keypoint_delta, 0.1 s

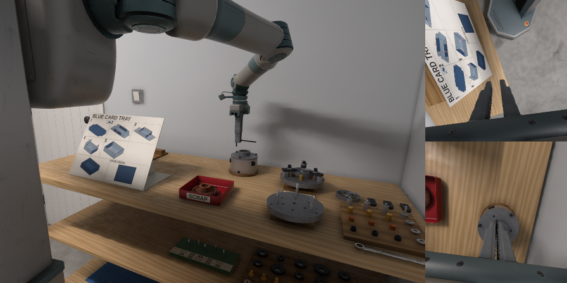R 121 234 1107, 0 100 0, 43 0 90, 4. L -611 21 979, 0 100 0, -59 0 -81, 19. Base. Camera 390, 0 21 98, 100 -1 0

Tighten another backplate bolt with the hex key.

R502500484513499502487499498 L500500500500500500500500500
